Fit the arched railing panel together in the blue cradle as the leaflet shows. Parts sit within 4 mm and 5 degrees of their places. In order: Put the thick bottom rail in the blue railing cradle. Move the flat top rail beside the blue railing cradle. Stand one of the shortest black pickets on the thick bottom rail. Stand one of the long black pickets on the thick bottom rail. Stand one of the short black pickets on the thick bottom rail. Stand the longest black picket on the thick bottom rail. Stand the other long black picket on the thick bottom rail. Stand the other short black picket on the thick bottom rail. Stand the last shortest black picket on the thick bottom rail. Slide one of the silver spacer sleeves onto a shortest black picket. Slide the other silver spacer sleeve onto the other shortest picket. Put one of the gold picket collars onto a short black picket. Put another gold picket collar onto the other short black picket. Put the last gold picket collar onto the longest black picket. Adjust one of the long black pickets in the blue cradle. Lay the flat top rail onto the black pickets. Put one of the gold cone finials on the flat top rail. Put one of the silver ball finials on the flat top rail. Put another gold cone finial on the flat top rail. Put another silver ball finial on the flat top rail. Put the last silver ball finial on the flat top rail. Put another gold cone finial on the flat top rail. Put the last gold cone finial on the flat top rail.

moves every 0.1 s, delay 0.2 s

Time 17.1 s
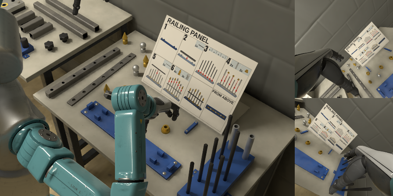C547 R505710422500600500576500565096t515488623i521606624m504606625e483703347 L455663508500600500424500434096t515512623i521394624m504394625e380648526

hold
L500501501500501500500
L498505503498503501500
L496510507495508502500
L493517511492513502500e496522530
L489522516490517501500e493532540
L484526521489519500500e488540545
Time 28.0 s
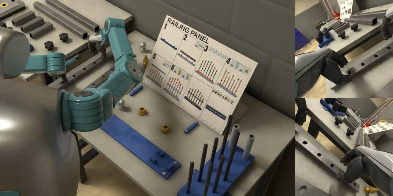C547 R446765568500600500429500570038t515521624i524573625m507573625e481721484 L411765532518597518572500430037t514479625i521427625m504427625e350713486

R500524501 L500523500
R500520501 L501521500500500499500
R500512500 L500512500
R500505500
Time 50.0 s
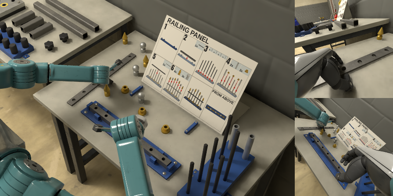C547 R488736429489599506544500590037t515521624i524572625m507573626e492715337 L453779546532587539577501436022t517479606i517428607m506456574e390721491

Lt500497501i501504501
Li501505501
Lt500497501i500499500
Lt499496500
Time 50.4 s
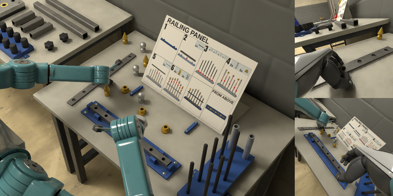C547 R488736429489599506544500590037t515521624i524572625m507573626e492715337 L453779546531587539577501436017t518476606i518433608m506456574e390721491

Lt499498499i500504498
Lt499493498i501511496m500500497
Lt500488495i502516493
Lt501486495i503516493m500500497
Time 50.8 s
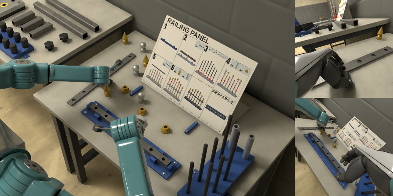C547 R488736429489599506544500590037t515521624i524572625m507573626e492715337 L453779546531587539577501436014t518474606i517433607m506456572e390721491

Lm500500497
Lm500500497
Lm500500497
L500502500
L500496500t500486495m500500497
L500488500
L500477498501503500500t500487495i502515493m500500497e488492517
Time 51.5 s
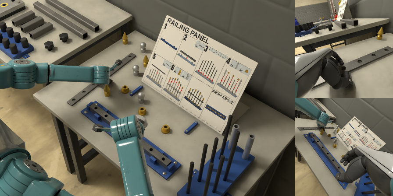C547 R488736429489599506544500590037t515521624i524572625m507573626e492715337 L453779546531587539577501436014t518474606i518433608m506456567e390721491

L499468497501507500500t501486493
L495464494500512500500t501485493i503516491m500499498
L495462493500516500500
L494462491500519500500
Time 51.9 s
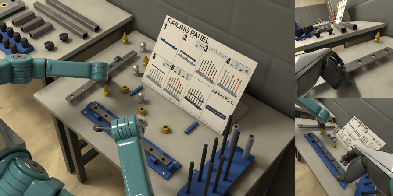C547 R488736429489599506544500590037t515521624i524572625m507573626e492715337 L453772545533587537574501433014t517474607i517434609m506456564e386719497

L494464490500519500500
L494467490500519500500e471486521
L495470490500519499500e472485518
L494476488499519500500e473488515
